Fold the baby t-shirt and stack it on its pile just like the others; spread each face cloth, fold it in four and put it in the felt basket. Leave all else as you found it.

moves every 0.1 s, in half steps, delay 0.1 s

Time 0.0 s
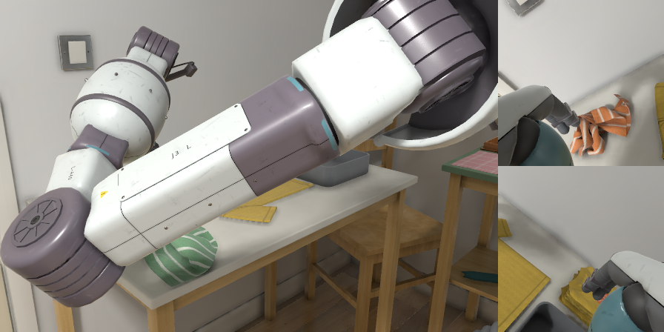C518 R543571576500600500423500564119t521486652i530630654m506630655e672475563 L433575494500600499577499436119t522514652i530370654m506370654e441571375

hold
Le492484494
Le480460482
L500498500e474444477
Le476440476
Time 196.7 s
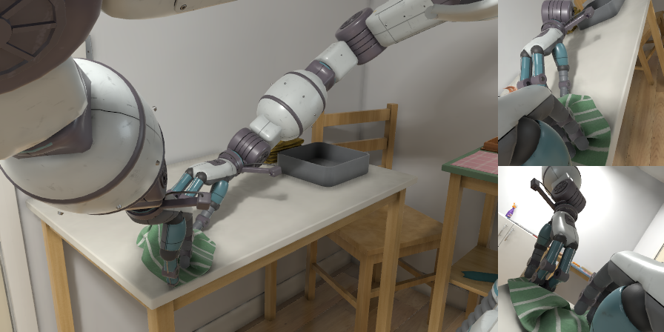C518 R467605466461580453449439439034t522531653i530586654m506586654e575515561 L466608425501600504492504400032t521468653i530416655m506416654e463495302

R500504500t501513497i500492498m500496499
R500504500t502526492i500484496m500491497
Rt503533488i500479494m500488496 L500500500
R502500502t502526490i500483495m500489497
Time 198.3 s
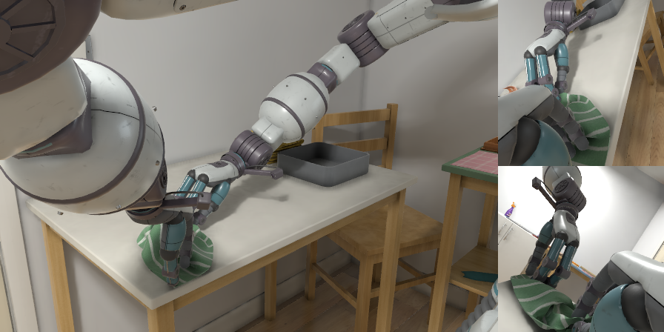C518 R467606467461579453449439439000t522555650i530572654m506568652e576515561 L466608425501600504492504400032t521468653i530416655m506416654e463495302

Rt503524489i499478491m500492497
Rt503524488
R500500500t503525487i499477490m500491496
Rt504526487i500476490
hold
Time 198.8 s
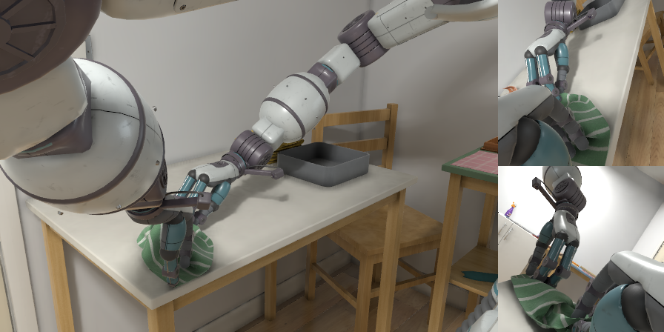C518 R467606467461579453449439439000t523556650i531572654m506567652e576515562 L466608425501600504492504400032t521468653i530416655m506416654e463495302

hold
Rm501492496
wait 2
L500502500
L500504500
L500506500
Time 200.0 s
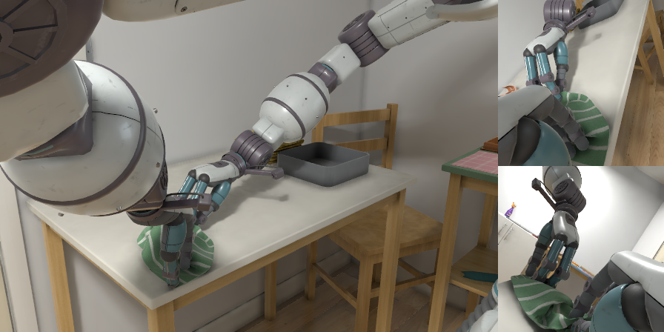C518 R468606467461579453449439439000t524556650i533571654m506566652e576515561 L466609425501600503492503400032t521468653i530416655m506416654e463495302

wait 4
L500504502t501494499i500505499m500502499
Lt501487497i500509498m500504499
L500506502t502482496i499511497m500506498
L500504502t502481494i499512496m500507498
Lt501488497i500508498m500506499
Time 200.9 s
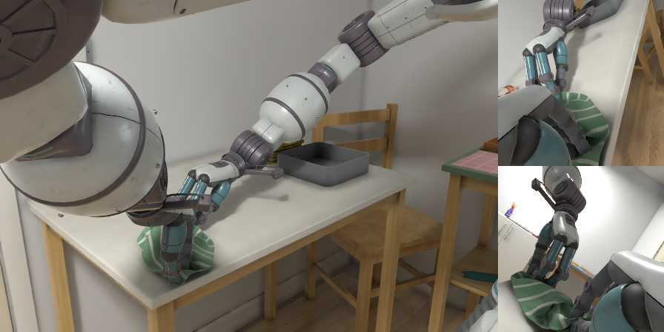C518 R467606467461579453449439439000t524556650i533571654m506566652e576515562 L466610426501600503492503400011t523454650i530425652m506420653e463496302

L500502502t500496500i500503500m500503500
L500504502t499502502i500500501
L500506500t499504502i500499501m500500501
L500506500t499506502
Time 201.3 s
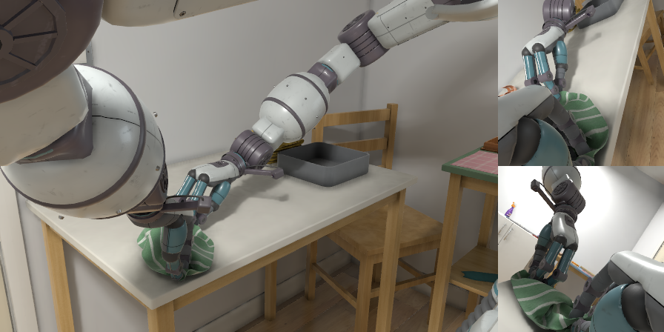C518 R468606467461579453449439439000t524556650i533571654m506566652e576515562 L466610426501600504492504400002t523449649i529429652m506424653e462496303

Lt499507502i500497501m500500501
Lt499508503i500497502
Li500497502m500499501
Lt499509503i500495502m500498501
Lt499511503i500494502m500497501
L498506498t499512502i500493501m500496500
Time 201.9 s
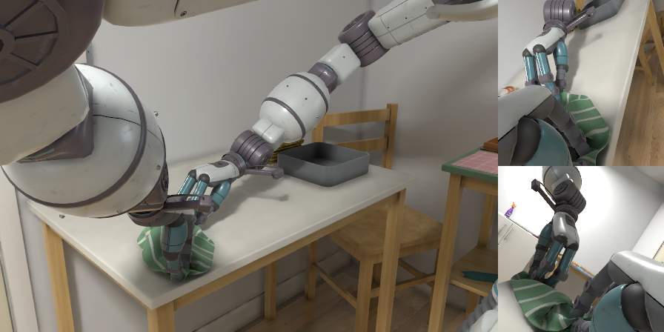C518 R468606467461579453449439439000t524556650i533571654m506566652e576515561 L466610426501600504492504400007t522453651i529426654m506423654e462496303

Lt499513503i500493501m500497500
Lt499513502
Lt499511503i501498501m500501501
L500506498t500504502i500501500m500501500
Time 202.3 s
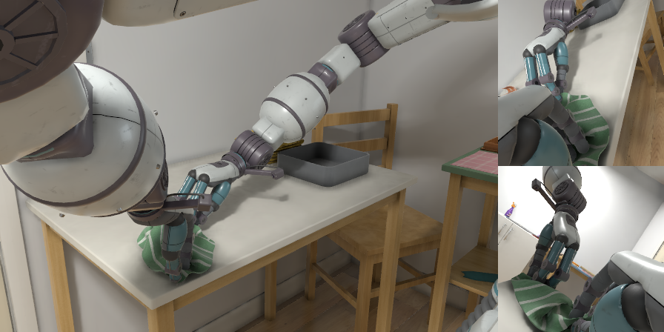C518 R468606467461579453449439439000t524556650i533571654m506566652e576515561 L466609427501600504492504400018t522458652i530420655m506421654e462496303

Lt500497500i500505499
Lt501491498i500508498m500503499
Lt501487496i500511497m500504498
L500500500500500500500t501488496m500504498
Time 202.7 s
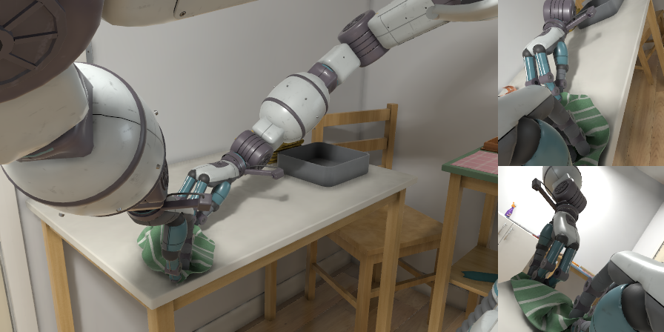C518 R468606467461579453449439439000t524556650i533571654m506566652e576515561 L466610426501600503492503400006t522452651i530428653m506424654e462496303

Lt501492498m500503499
Lm500502500
Li500504499
Lt500495499i500505499m500502500
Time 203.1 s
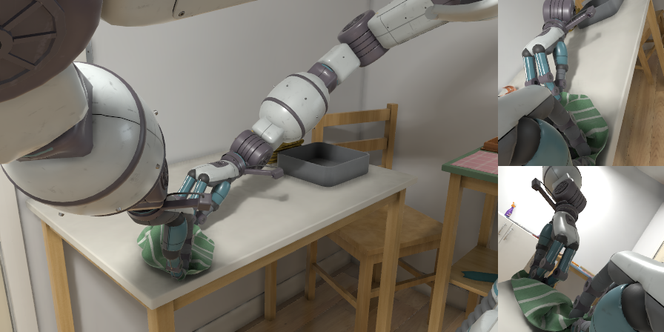C518 R467606467461579453449439439000t524556650i533571654m506566652e576515562 L466609426501600503492503400000t522448650i530429653m506427653e462496303

hold
Lt500499500i500503499m500501500
Lt500501501i500502500m500500501
Lt500503501i500501500m500499501
Lt500504502i500499501
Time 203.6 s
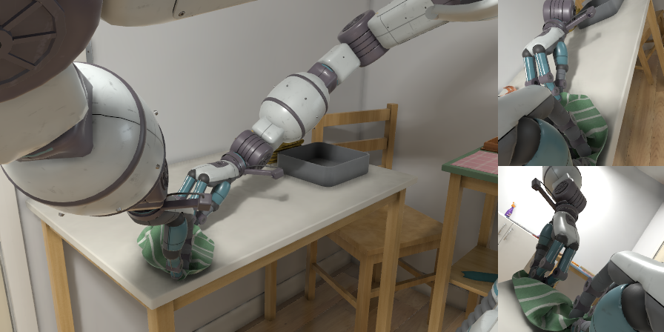C518 R467606467461579453449439439000t524556650i533571654m506566652e576515562 L466609426501600503492503400001t522450651i530430653m506427653e462496303

hold
Lt500503501
Lt499507501i500497501m500498501
Lt499510501i500496501m500497501
Lt499511501i500496500
Lt500509501
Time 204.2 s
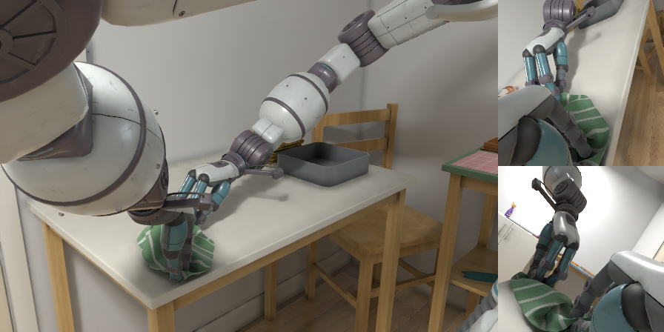C518 R467606467461579453449439439000t524556650i533571654m506566652e576515562 L466609426501600503492503400012t521458653i530425655m506425654e462496303

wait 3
L500504500t500501500
Lt501495499i500503499m500502499
Lt501487497i499507498m500504498
Lt502480495i499511497m500506498
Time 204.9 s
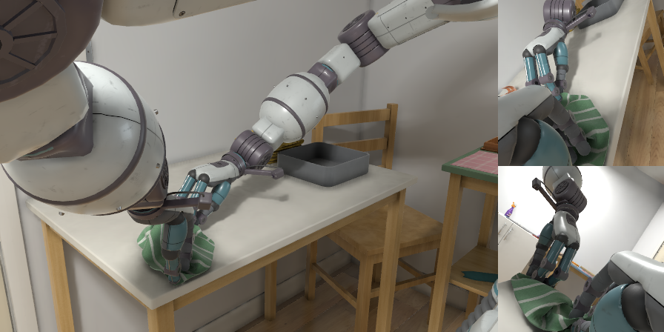C518 R468606467461579453449439439000t524556650i533571654m506566652e576515561 L466609426501600503492503400015t521461653i530425654m506425654e462496303

L500504502t502482494i500510497m500506498
Lt501492497i500505498
L500502500t500499500i500501500m500500501
L500504500t500503501i500499500
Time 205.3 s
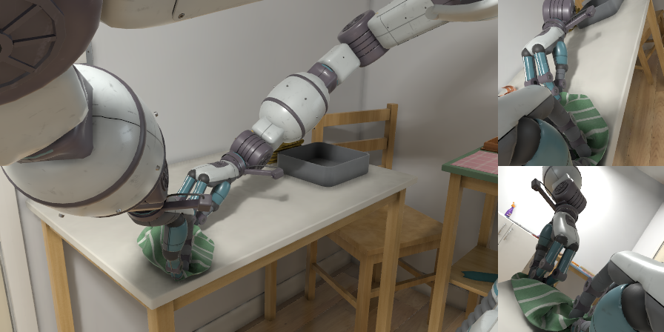C518 R467606467461579453449439439000t524556650i533571654m506566652e576515562 L466610426501600503492503400000t522449650i530430653m506430652e462496303

L500506500t500504502i500499501m500498501
Lt500505502
Li500498501
Lt499506502m500500501
Lt500503501i500499500m500501500
Lt500502501i500501500
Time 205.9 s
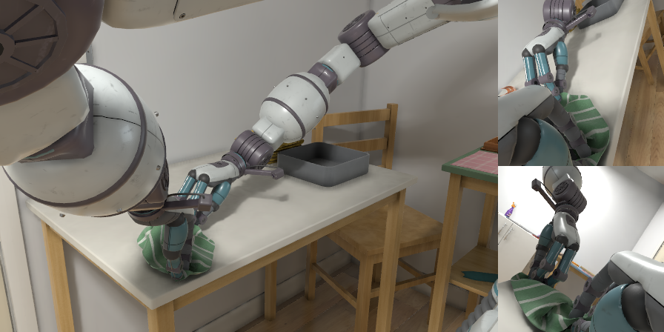C518 R468606467461579453449439439000t524556650i533571654m506566652e576515561 L466610427501600503492503400001t522450651i530429653m506429654e462497303

L498506498t500498499i500504499m500502499
L498504500t501493498i500507498m500504499
L500504500t502485495i500511496m500506498
Lt502481492i499513494m500507497
L500504500t503473488i499519492m501508496
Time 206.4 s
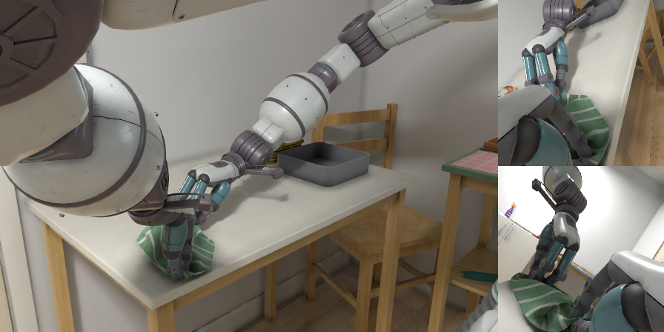C518 R467606467461579453449439439000t524556650i533571654m506566652e576515561 L466610427501600503492503400000t523449651i530431653m506434652e462497303

L500504502t503472486i499521491m501508496
hold
Lt504471486i500522491
L498506500
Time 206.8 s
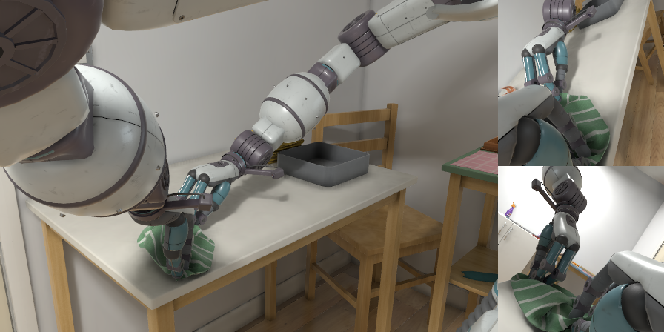C518 R468606467461579453449439439000t524556650i533571654m506566652e576515562 L466610427501600503492503400000t522448651i530431653m506436651e462497303

Lm500507497
Lt503471486
hold
Lt503471486i495521490m501507497
hold
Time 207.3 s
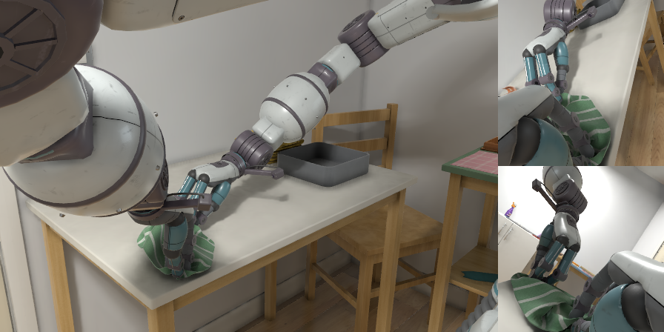C518 R468606467461579453449439439000t524556650i533571654m506566652e576515561 L466610427501600504492504400000t523447650i533432653m506437651e462497303

Li496522490
hold
L498506498t505471486
hold
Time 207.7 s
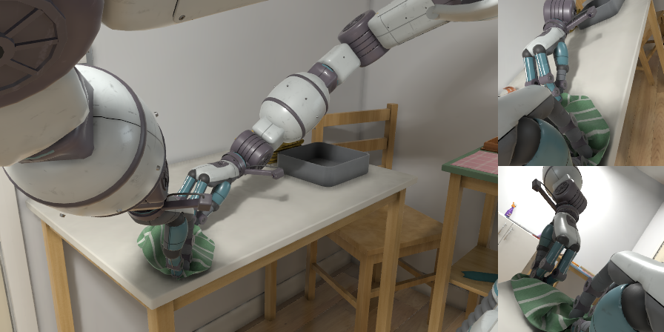C518 R467606467461579453449439439000t524556650i533571654m506566652e576515562 L466610427501600504492504400000t522447650i531432654m506436653e462497303

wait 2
R502498502500502500500 L500502498
R502494502502504498500 L500498500
R504490504504504496500 L498492502
R506484506504506496500 L498484504
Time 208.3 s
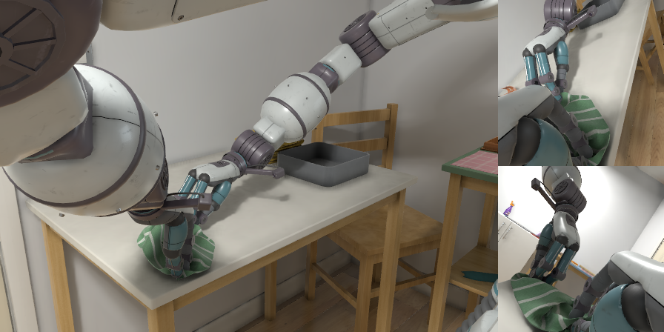C518 R468606467461580455448440439000t524556650i533571654m506566652e577514562 L466609427501600503492503400000t522447650i531432654m506436653e462497303

R508482506504508496500 L498478504498500500500
R510480506506510496500 L498476506
R510476508506512494500 L498474508
R512476512506512492500 L498472508498500500500
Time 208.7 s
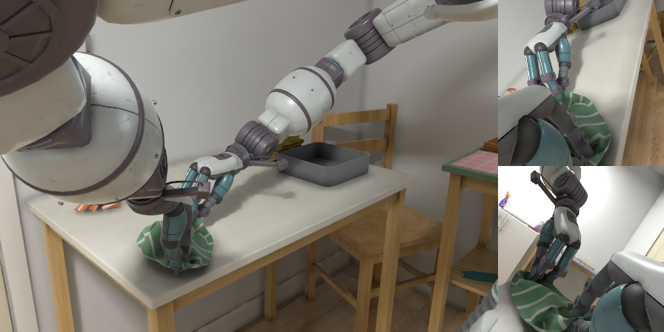C518 R470602469461583461442444441000t524556650i533571654m506566652e583514565 L465604428501600502492502400000t522447650i531432654m506436653e462495303

R512472512508512492500 L496470508
R512470512508514492500 L496466508
R514472510506514492500 L496468508498500500500
R514472512506514492500 L496468510
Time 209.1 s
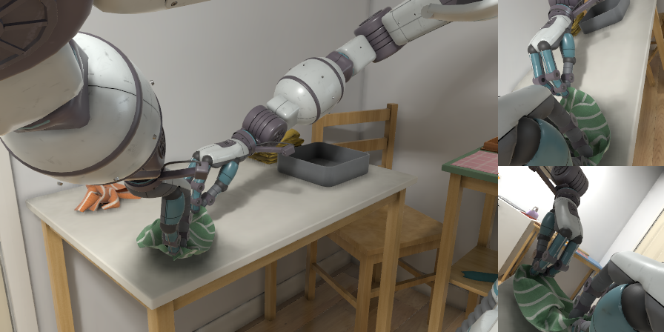C518 R472596471463587469433451444000t524556650i533571654m506566652e591514568 L465598430501600501492502400000t522447650i531432654m506436653e462493302

R512470512508516492500 L496466510498500500500
R512472514508516492500 L496466510498500500500
R512472514506514492500 L496470510
R512472514506514492500 L496472512498500500500
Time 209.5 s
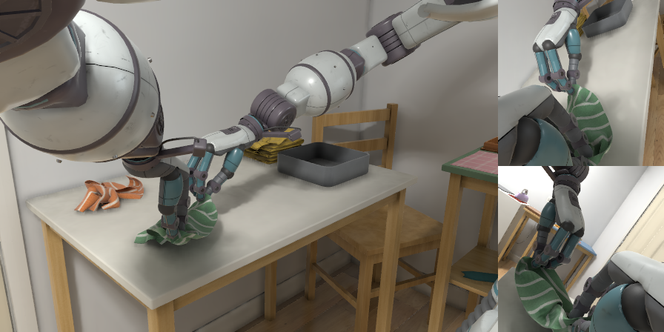C518 R475590475465591477424459450000t524556650i533571654m506566652e599516569 L464591432500600500492500400000t522447650i531432654m506436653e462492302

R512470512506514492500 L496470514496500500500
R512470516506514490500 L498468516
R512468518504516490500 L500466518496500502500
R512464520504516490500 L500466520496500502500
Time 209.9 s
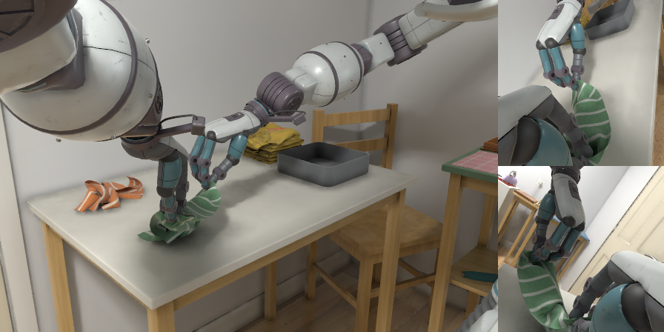C518 R478584478470594484417466456000t524556650i533571654m506566652e603515570 L463584435500600498492498400000t522447650i531432654m506436653e460492304

R514464520506516488500 L500464524494500500500
R512460524506518488500 L502462526494500500500
R512462524506518488500 L503462528494500500500
R512460524504518488500 L503462530494500500500
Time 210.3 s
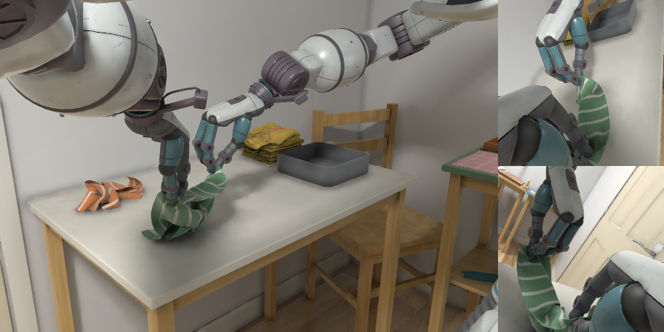C518 R481576483476597491409475467000t524556650i533571654m506566652e604511571 L463576440499600494492494401000t522447650i531432654m506436653e457493308

R514460524504520486500 L505462530494500500500e479502534
R514460526504520486500 L505460532494500500500e477498536
R515460528504520486500 L505462534494500500500
R517464528504518486500e494462510 L505466534492498500500
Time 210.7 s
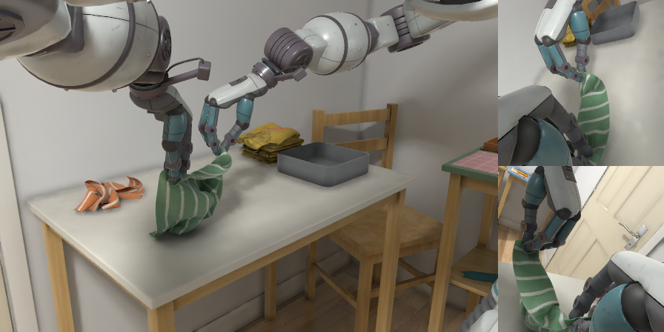C518 R484567489485599496403484480000t524556650i533571654m506566652e604506573 L464568447499599490492490401000t522447650i531432654m506436653e452493316

R515464530504518486500 L507466534492498500500
R515464528502518488500 L507466534494500502500
R515466528500520488500 L507468534494500502500
R517468528502518488500 L509470532494500500500
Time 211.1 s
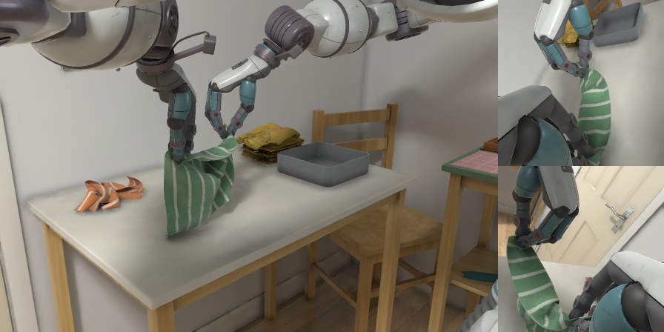C518 R488560495494600499400494493000t524557650i533571654m506566652e605499575 L465561454498599485492485401000t522447650i531432654m506436653e448494325

R517472528502516488500 L509472532494500500500
R516476526500516488500 L509476532494500500500
R518480526500516488500 L511480532
R518480526500516490500 L511482532496498500500
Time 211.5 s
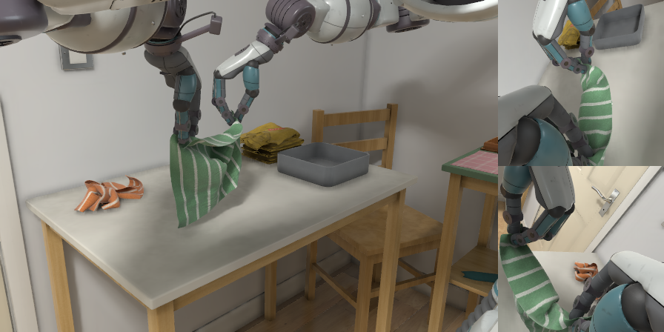C518 R492554501502600499400502505000t524557650i533571654m506566652e606494576 L467555460499598480492480402000t522447650i531431654m506436653e444495335

R520482526500516490500e510476504 L511484530
R522486526500516490500e512476504 L515486532496498500500
R525486528498516490500e516480504 L515486534
R527488529498516490500 L517488536496498500500
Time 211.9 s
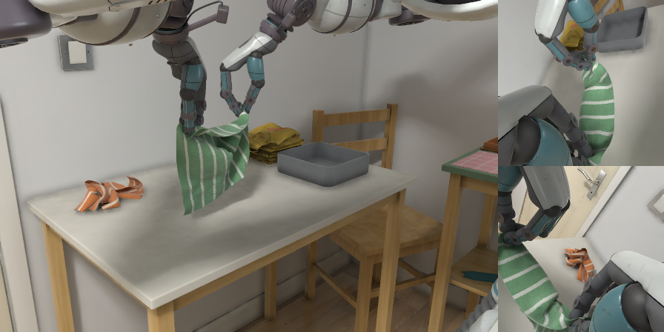C518 R497551506509600498402509517000t524557650i533571654m506566652e609490576 L470551467499598478494478403000t522447650i531431654m506436653e441496344

R529488531498516490500 L517488538496498502500
R529486531498516492500 L519486540496498502500e485494554
R529486531498516492500 L521488538496496500500
R531486531498514490500 L521486538498496500500
